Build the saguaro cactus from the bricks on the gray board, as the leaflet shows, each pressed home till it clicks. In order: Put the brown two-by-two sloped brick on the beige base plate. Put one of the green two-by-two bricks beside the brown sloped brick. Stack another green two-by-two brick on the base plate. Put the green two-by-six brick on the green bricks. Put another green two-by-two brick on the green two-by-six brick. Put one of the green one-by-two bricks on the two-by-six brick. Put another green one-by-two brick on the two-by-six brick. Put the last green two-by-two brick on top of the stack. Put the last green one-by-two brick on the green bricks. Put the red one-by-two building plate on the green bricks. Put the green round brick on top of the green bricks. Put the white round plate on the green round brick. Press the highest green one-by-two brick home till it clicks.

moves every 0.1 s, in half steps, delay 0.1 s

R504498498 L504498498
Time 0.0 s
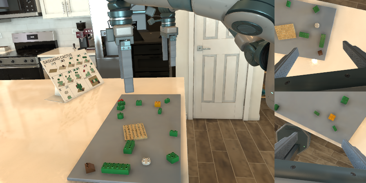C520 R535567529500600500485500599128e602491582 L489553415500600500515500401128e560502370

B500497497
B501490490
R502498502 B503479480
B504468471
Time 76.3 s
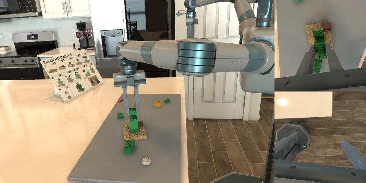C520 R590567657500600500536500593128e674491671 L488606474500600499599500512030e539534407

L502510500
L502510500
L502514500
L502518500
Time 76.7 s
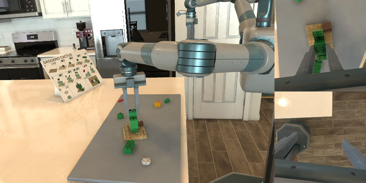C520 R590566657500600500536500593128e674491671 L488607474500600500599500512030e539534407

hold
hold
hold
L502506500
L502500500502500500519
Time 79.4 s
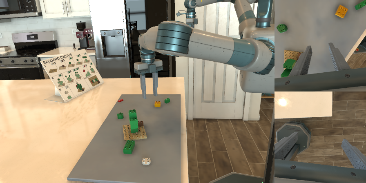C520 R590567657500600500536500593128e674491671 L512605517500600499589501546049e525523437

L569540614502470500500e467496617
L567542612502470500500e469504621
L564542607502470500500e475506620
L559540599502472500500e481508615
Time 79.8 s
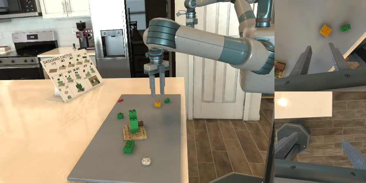C520 R590567657500600500536500593128e674491671 L523612536500600499580501560049e520522457

L551538584502472500500e487510601
L543532569502474500500e491512584
L530524549502480500500e494512559
L522518531502488500500e495512537
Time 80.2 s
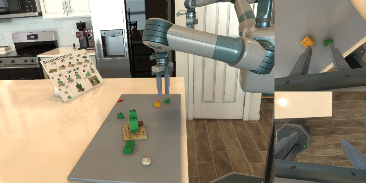C520 R590567657500600500536500593128e674491671 L531618550500600499569501572049e518523472

L512512515502494500500e496510519
Le499504510
L502500500
hold
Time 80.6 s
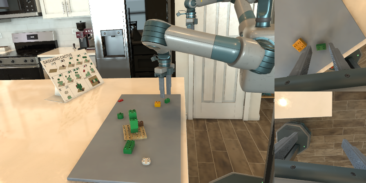C520 R590567657500600500536500593128e674491671 L533620553500600500566500575049e518524474

hold
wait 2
L499498496
hold
hold
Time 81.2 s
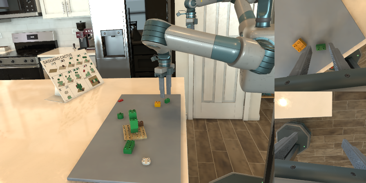C520 R590567657500600500536500593128e674491671 L532620553500600500567500575049e518524474

hold
L507510493
L513522490500502500500
L513532490
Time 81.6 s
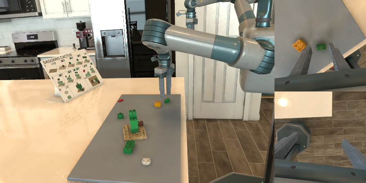C520 R590567657500600500536500593128e674491671 L533622552500600500567500575049e518525474

L511534493
L507530495
L504522498
L502514498
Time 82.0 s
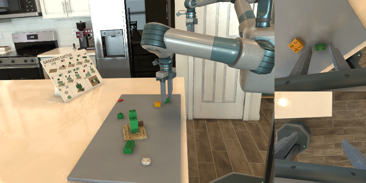C520 R590567657500600500536500593128e674491671 L534627552500600500567500574049e517528475

L502508498
hold
hold
hold
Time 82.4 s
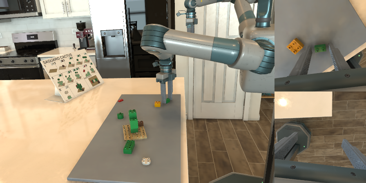C520 R590567657500600500536500593128e674491671 L534628552500600500567500574049e517529475

L502498498500500500460
L502498498500500500460
L500498498500500500460
hold
L499490496
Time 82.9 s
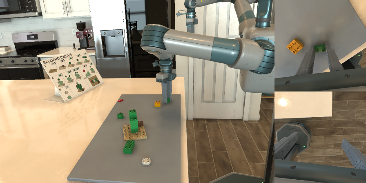C520 R590567657500600500536500593128e674491671 L534628552500600500567500574030e517529475

L499474492
L489456477500502500500
L472440455500506500500
L453434429500514500500
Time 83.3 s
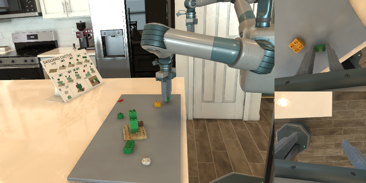C520 R590567657500600500536500593128e674491671 L533624550500600500568500574030e517526471

L440438409500522500500e516478391
L432446396500528500500e521484382
L427452390500532500500
L425458387498532500500
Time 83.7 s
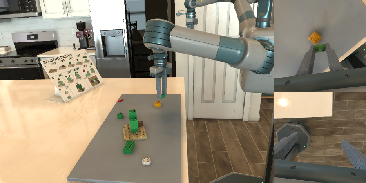C520 R590567657500600500536500593128e674491671 L523614536500600501576499565030e521523451

L423462387498534500500
L423466385498532500500
L423470385500534500500e534514403
L422472383500534500500
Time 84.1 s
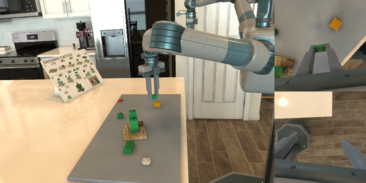C520 R590567657500600500536500593128e674491671 L510608518501600500587499549030e526525433

L423474385500534502500
L425478387498532502500
L428480392498532502500
L435484403498532500500e524514453
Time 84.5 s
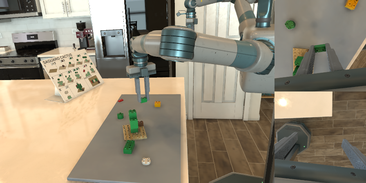C520 R590566657500600500536500593128e674491671 L497604499500600501595499532030e532528420

L445490416498532500500e519512463
L458494437498526500500e513508476
L472500455498518502500e508508485
L482502472498510502500
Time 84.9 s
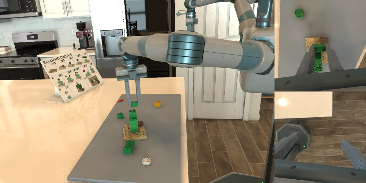C520 R590566657500600500536500593128e674491671 L488602486501600500599499515030e534530414

hold
L499498494500502500500
hold
hold
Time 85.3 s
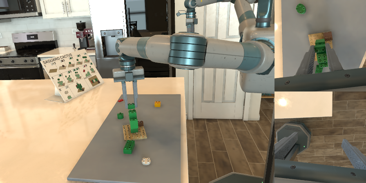C520 R590567657500600500536500593128e674491671 L487603484500600500599500512030e535531414

L502498500
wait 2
L502498502
hold
L502498502
hold
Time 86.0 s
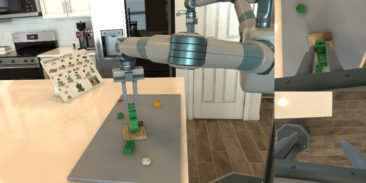C520 R590567657500600500536500593128e674491671 L487603484500600500599500512030e535530414

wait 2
L502506500
L502512500
L502518500
L502516500
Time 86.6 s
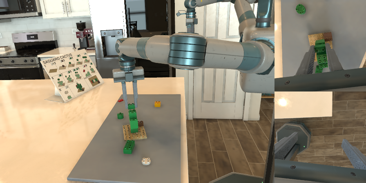C520 R590567657500600500536500593128e674491671 L487604484500600500599500512030e534531414

L502514500
L502510500
hold
hold
